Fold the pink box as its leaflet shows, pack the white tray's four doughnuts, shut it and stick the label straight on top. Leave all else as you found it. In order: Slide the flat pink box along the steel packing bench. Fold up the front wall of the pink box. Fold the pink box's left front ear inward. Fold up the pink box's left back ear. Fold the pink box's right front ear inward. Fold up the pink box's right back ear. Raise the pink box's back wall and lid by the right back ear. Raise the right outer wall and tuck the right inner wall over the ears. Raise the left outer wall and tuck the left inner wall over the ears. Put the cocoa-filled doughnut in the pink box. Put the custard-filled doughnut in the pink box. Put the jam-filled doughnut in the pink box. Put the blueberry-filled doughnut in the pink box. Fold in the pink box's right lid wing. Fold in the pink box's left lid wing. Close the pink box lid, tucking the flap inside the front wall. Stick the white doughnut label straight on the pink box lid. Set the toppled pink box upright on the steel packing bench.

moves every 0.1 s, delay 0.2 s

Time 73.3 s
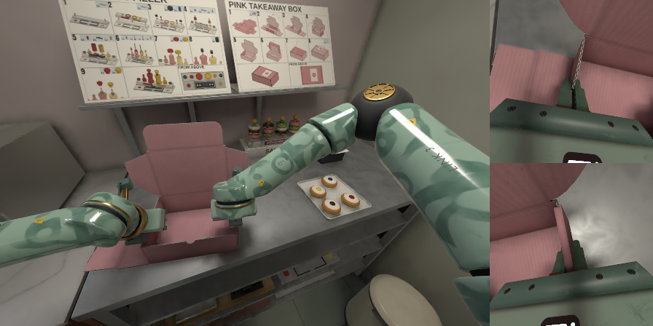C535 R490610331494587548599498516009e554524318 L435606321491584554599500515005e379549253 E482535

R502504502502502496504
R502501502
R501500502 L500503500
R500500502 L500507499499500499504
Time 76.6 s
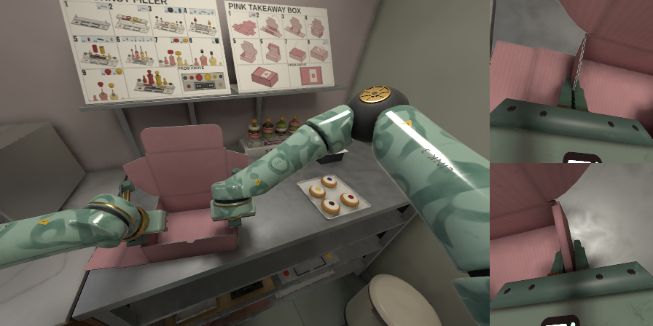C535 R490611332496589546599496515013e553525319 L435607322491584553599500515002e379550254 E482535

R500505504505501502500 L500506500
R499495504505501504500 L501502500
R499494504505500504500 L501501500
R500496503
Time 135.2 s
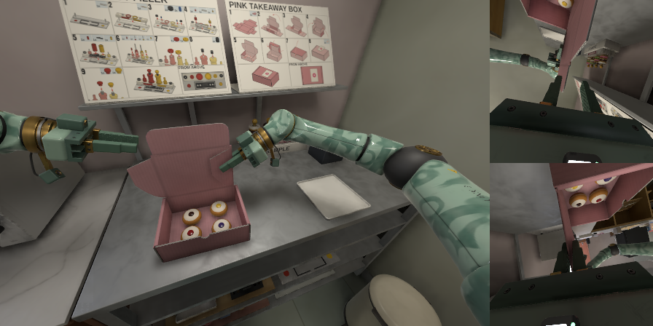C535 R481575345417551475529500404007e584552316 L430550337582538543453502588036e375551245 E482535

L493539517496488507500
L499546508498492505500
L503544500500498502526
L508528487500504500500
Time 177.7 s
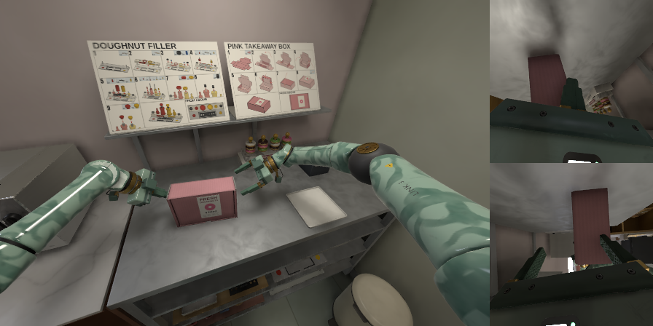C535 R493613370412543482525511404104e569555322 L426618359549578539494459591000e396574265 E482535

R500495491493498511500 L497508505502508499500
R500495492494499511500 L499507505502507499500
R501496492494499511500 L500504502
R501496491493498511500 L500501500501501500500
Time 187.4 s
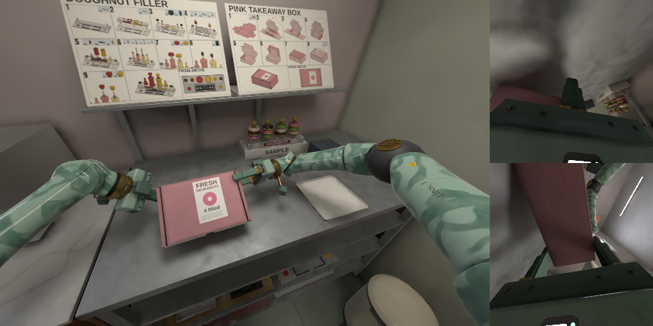C535 R488592347408505461516414452076e574551319 L436605342552576538499456590000e386574252 E482535

R500499499499500501500
hold
hold
R500499499499501498510 L500501500
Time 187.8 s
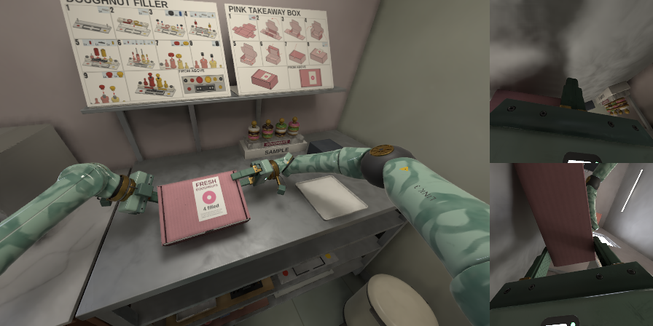C535 R487593348408505461515412455076e574553319 L436606342552576538499456590000e386574252 E482535

R500499497499502496522 L500503500
R498499497500504493500 L500504500
R496500499499505491512 L500505501
R495501500499505489500 L500506501
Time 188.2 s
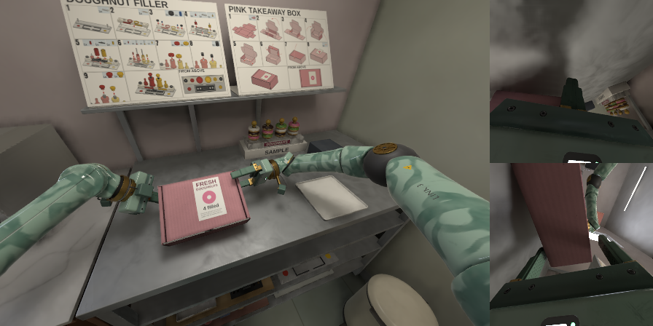C535 R487593348407510464508411455098e576550318 L436607343552576538499456590000e387575252 E482535

R493503501499505487500e504486499 L500508501
R493507503498505485500 L500510501
R493510505497505485500 L499510501
R493511505497504486500e492491501 L496504499
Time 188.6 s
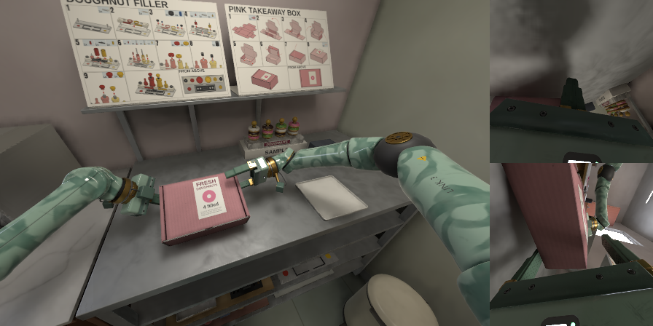C535 R484595349408527471487410458110e577543318 L436611343552576538499456590000e388577253 E482535

R495511505497504486500e491494502 L494499497
R497511505496503486500e489494502 L493498497
R498510505496503486500e488494502 L493499497
R500507504498502488500e492495501 L493500498
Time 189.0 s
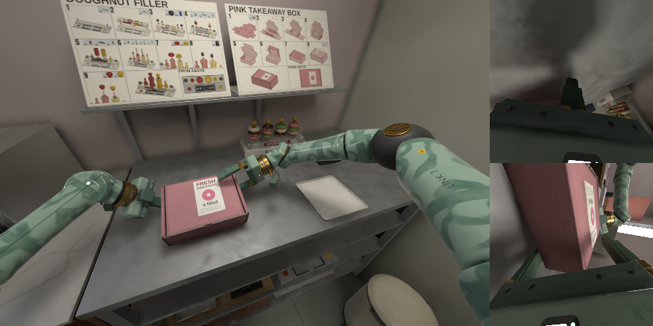C535 R482599351414543474468413463110e572540319 L434612343552576538499456590000e387577252 E482535

R502503503499501490500e495495500 L495499498
R503502502499501492500
R503501503499501493500
R504501503499501494500e497497500 L498499499
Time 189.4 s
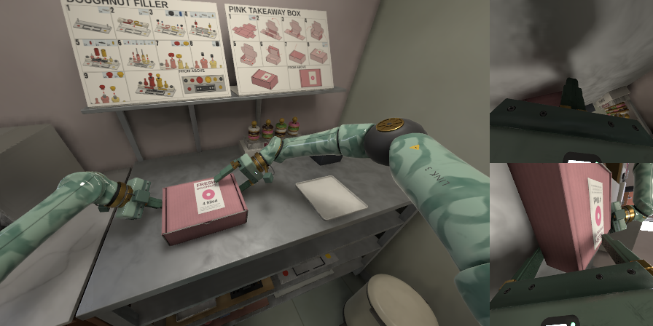C535 R482602353422557474452419467110e569538320 L431612342552576538499456590000e386577251 E482535

R505500502499500496500e500501500 L496499498
R508500502e504502499 L494499497
R509500503e506503499 L493499497
hold
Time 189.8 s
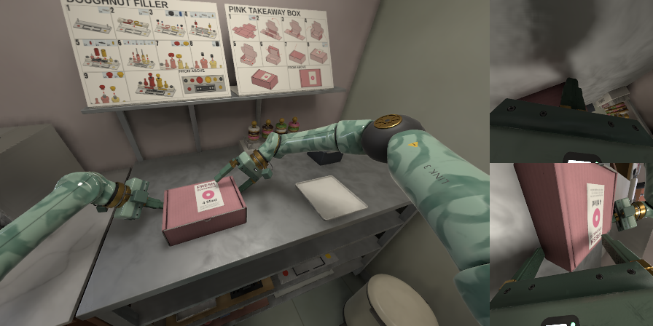C535 R484603354426562474446422469110e569537320 L430612342552576538499456590000e386577250 E482535

R502499500 L499500499
hold
hold
R514488503 L491484495
R527477506 L482469491500500500540
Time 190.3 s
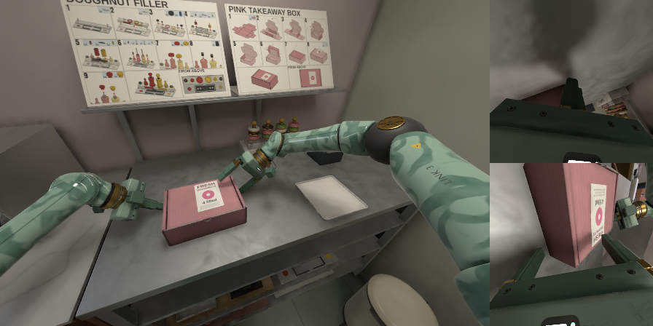C535 R486603355426562473446422469110e570538320 L429612341552576538499456590000e385577249 E482535

R531470502 L485462485500500500540
R529468497e529488490 L492462482500500500540
R528467494e532490487 L496462480500500500540
R527467492 L499462479500500500540
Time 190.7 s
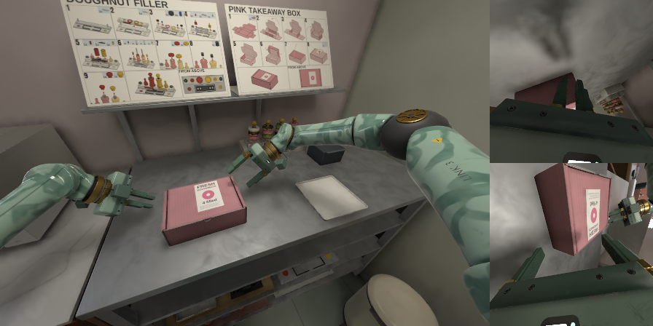C535 R497593356426562474446422469110e581532316 L423599337552576538499456590040e379570245 E482535

R526466491 L500462478500501500530
R524468491 L500465479
R515480494 L500478487
hold
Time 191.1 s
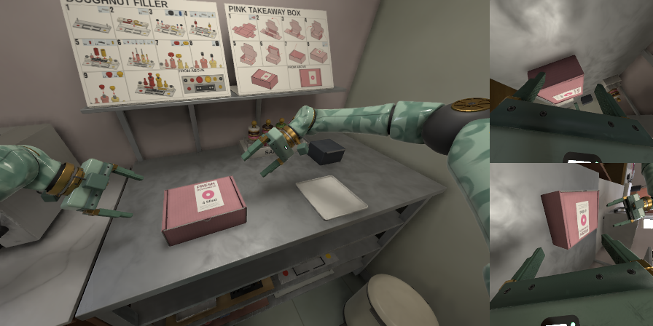C535 R508578353426562474446422469110e592526310 L422583328552576539499455589099e373562239 E482535

L500500500
hold
hold
hold
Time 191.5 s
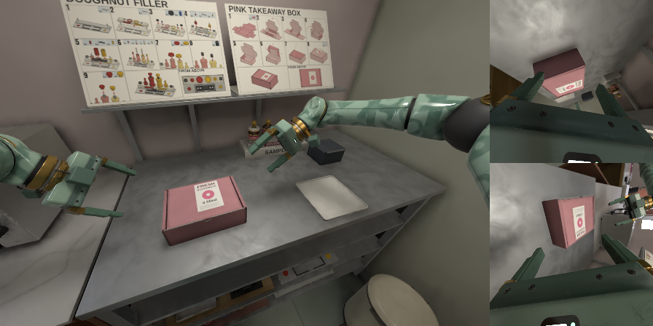C535 R510575352426562474446422469110e593526309 L422580326552576538499456590099e373561239 E482535

hold
R500499500
L500499499
hold
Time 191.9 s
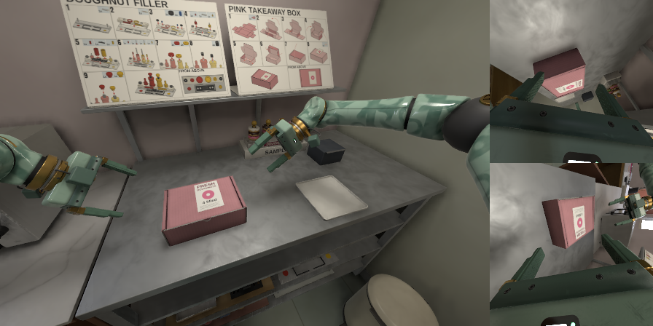C535 R510575352426562473446422469110e593526309 L422580326552576538499456590099e373561239 E482535

hold
hold
hold
hold
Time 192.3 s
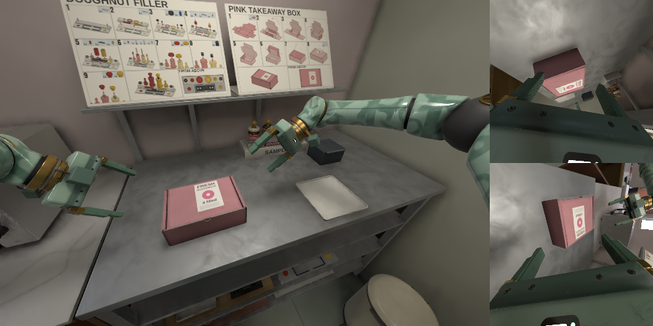C535 R510575352426562473446422469110e593526310 L422579326552576538499456590099e373561239 E482535

hold
hold
hold
hold
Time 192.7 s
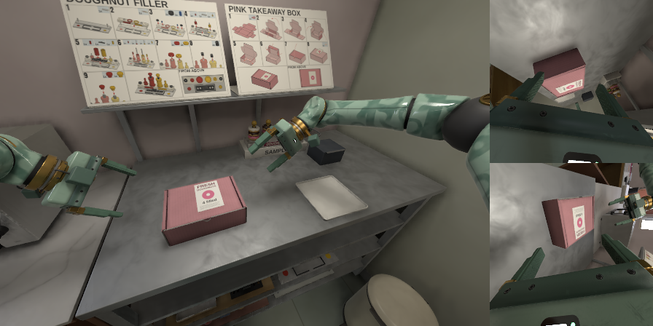C535 R510575352426562473446422469110e593526310 L422579326552576538499456590099e373561239 E482535

done
